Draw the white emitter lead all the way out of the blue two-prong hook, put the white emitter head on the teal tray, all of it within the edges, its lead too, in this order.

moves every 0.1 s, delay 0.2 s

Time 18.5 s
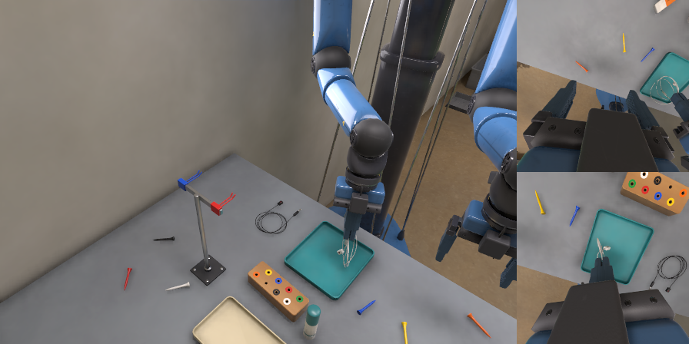C540 R549660379495597477402499518001e546600472 L595639346500600500414500552094e625600417

R479519497502489500500
R482523500502490500500
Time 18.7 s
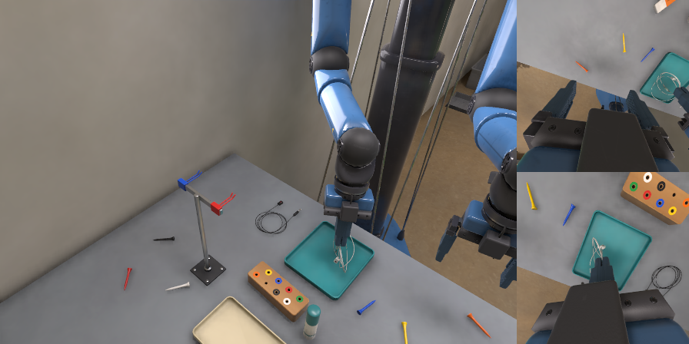C540 R544664378497598480401499510001e545599469 L595639346500600500414500552094e625600417

R484524502502492499500
R486521506
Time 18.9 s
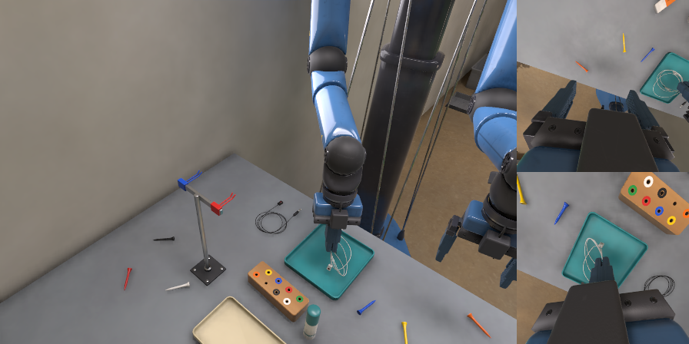C540 R539669378499598481400499502001e543599467 L595639346500600500414500552094e625600417

R487516509500499500500
R490511509
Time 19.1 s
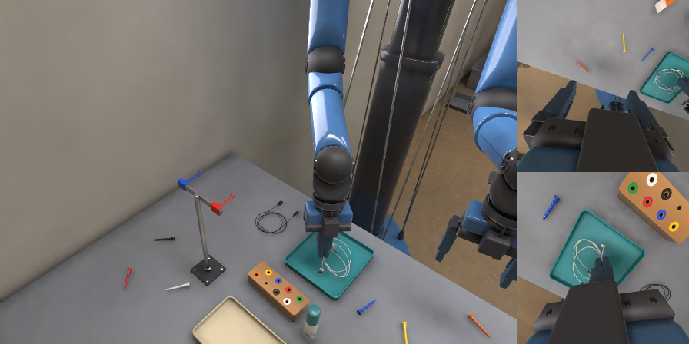C540 R536674378501598483400501496001e542598466 L595639346500600500414500552094e625600417

R493507507
R497503504
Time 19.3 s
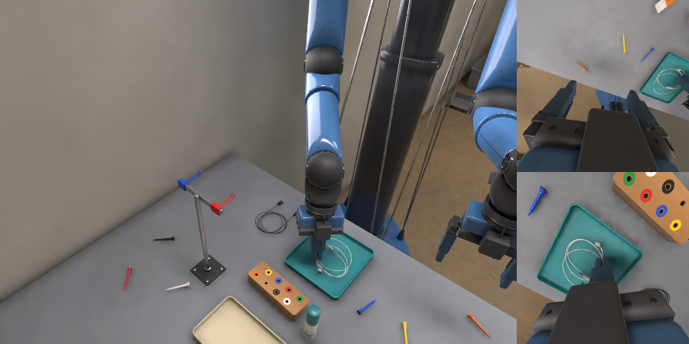C540 R534677380501598483400501496001e541598467 L595639346500600500414500552094e625600417

hold
hold
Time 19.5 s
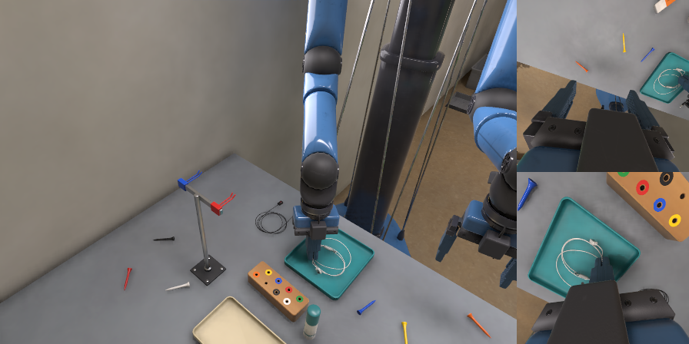C540 R532679382501598483400501496001e541599468 L595639346500600500414500552094e625600417

hold
hold
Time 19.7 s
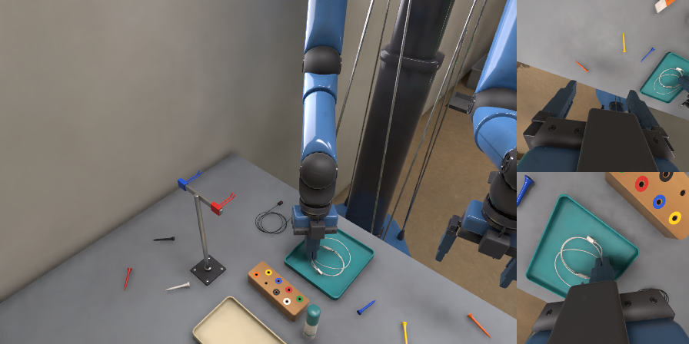C540 R532679382501598482400500496001e541599468 L595639346500600500414500552094e625600417

hold
R500500501500500500517
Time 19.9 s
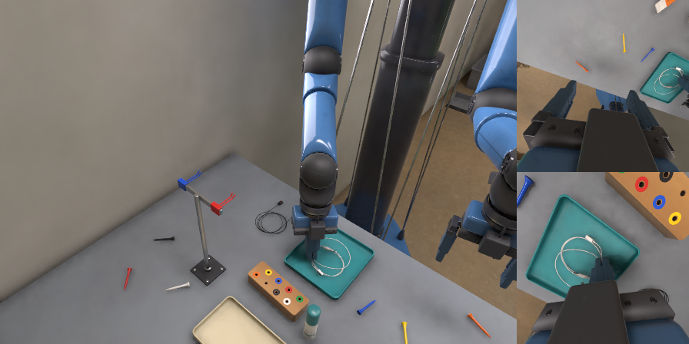C540 R532679382501598483400500496001e541599468 L595639346500600500414500552094e625600417

hold
hold
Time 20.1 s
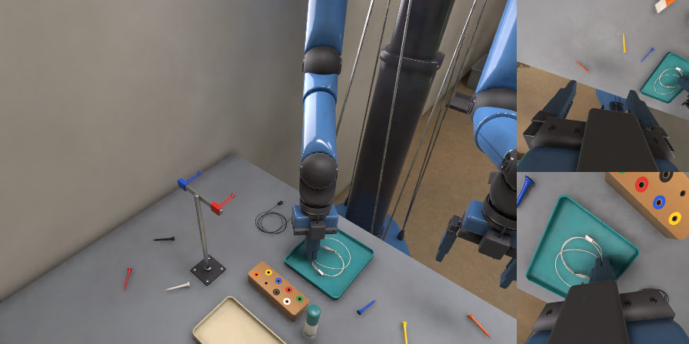C540 R532679382501598482400500496001e541599468 L595639346500600500414500552094e625600417

hold
R500499500
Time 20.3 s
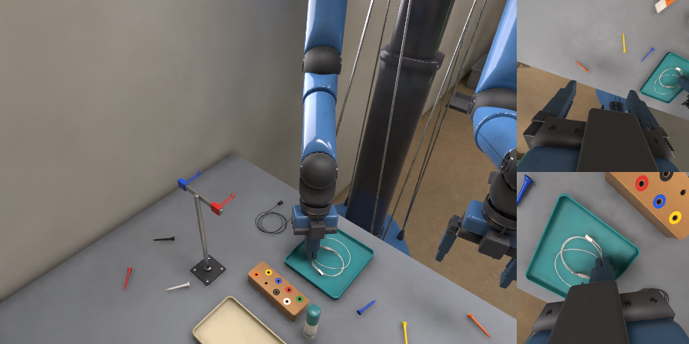C540 R532679382501598483400500496001e541599469 L595639346500600500414500552094e625600417

hold
R500498500
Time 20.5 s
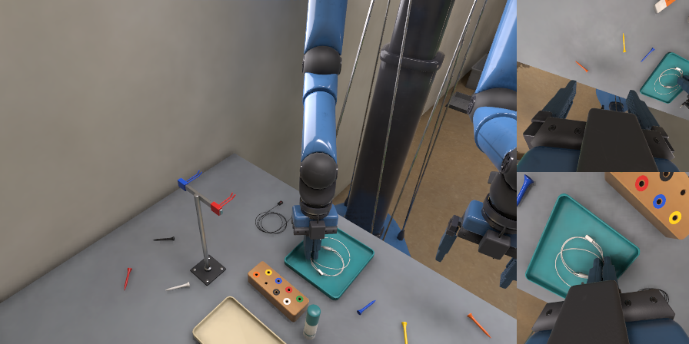C540 R532679382501598483400500496018e541599469 L595639346500600500414500552094e625600417

R500492501
R500483504
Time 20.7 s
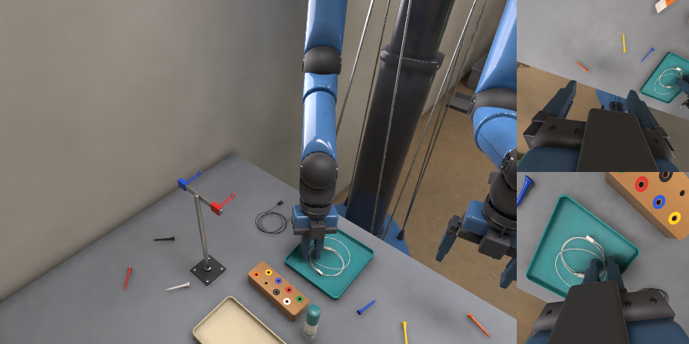C540 R532678382501598483400500496018e541599469 L595639346500600500414500552094e625600417

R500473508
R501466513
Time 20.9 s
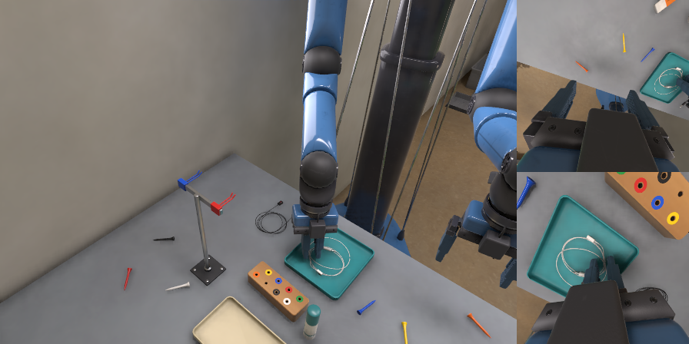C540 R532677382501598483400500496018e541599469 L595639346500600500414500552094e625600417

R502460519
R502459523
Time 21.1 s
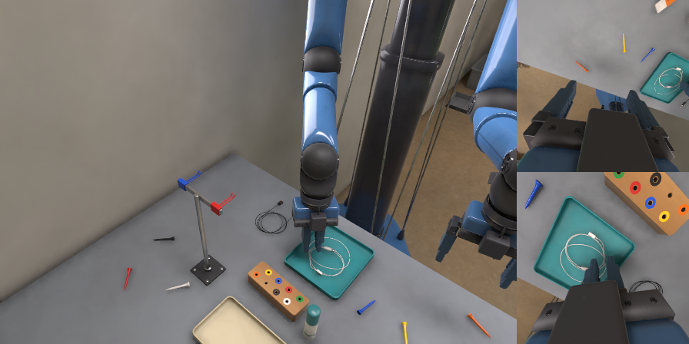C540 R532669384501598482400500496018e541601475 L595639346500600500414500552094e625600417

R502463523
R502469520
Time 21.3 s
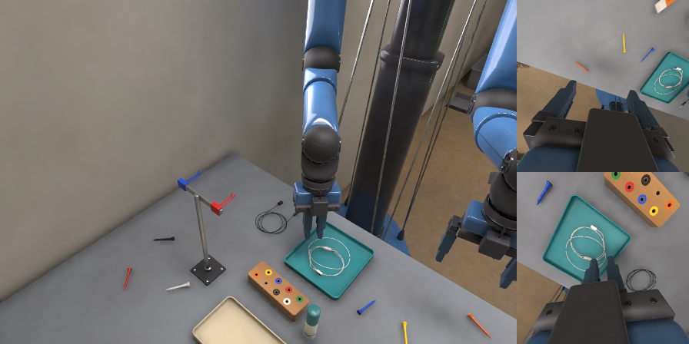C540 R533662387501598482400500496018e542602477 L595639346500600500414500552094e625600417

R502478514
R501487508
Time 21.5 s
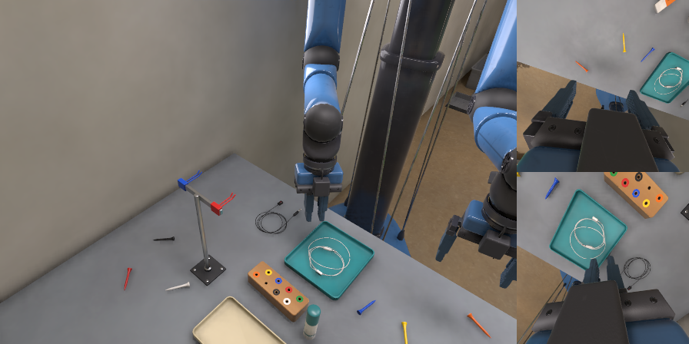C540 R533652394501598482400500496018e543603484 L595639346500600500414500552094e625600417

R500494503
R500498501
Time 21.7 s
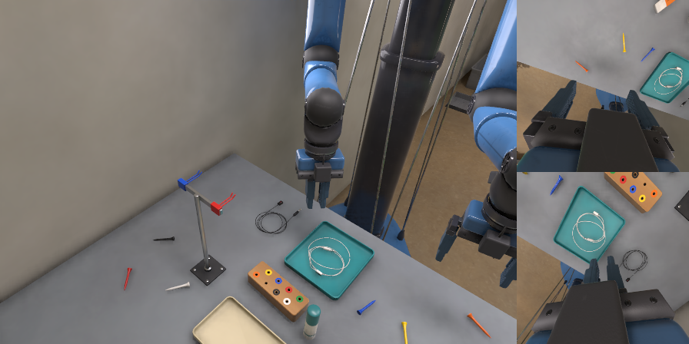C540 R534648396501598482400500496018e543604485 L595639346500600500414500552094e625600417

hold
hold
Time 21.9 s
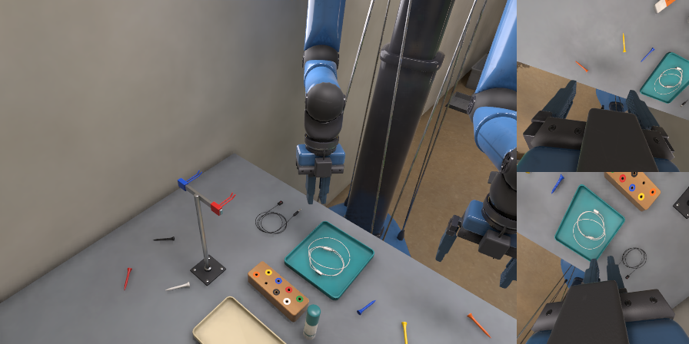C540 R534647397501598482400500496018e543604485 L595639346500600500414500552094e625600417

hold
hold
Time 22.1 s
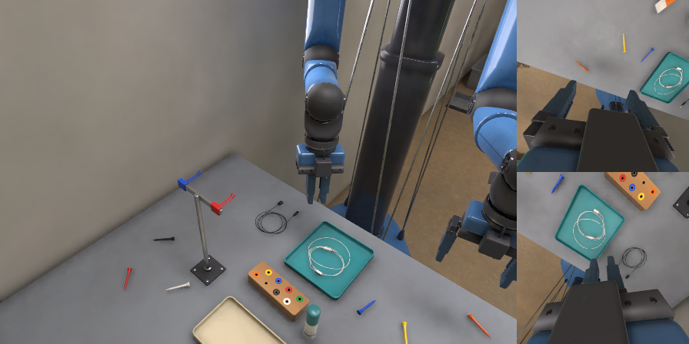C540 R534647397501598483400500496018e543604485 L595639346500600500414500552094e625600417

hold
hold
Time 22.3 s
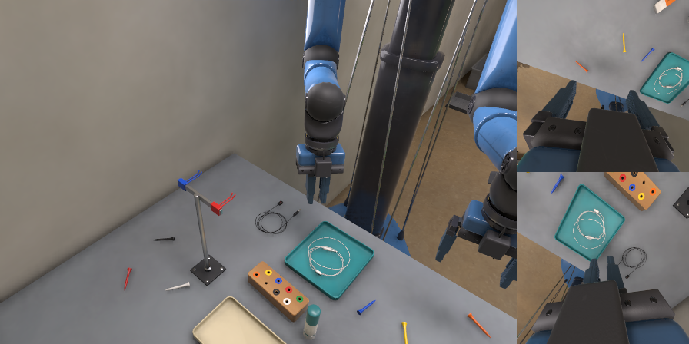C540 R534647397501598483400500496018e543604485 L595639346500600500414500552094e625600417

hold
R500500500
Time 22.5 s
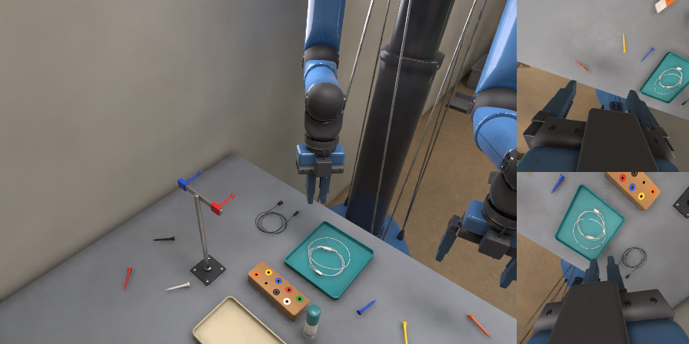C540 R534647397501598483400500496018e543604485 L595639346500600500414500552094e625600417

hold
hold
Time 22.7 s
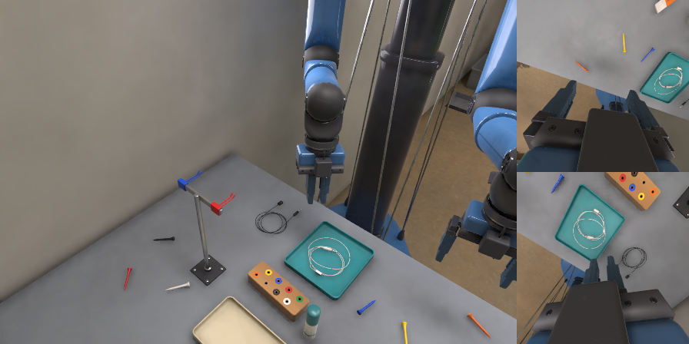C540 R534647397501598483400500496018e543604485 L595639346500600500414500552094e625600417

hold
hold
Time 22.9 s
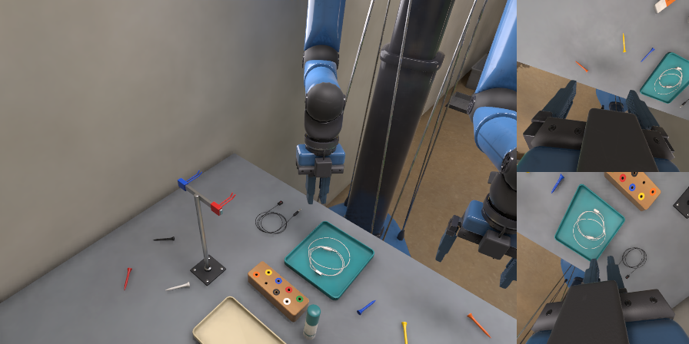C540 R534647397501598483400500496018e543604485 L595639346500600500414500552094e625600417

hold
hold
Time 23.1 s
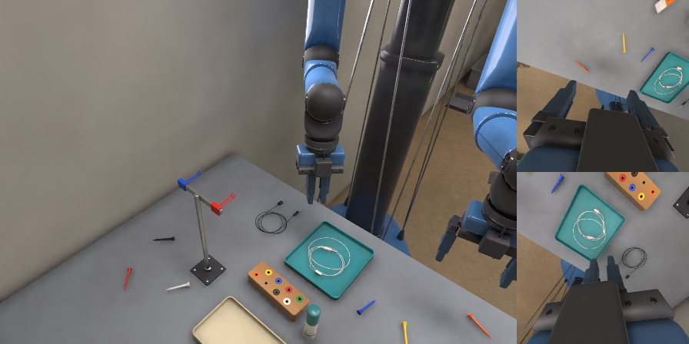C540 R534647397501598483400500496018e543604485 L595639346500600500414500552094e625600417

hold
hold
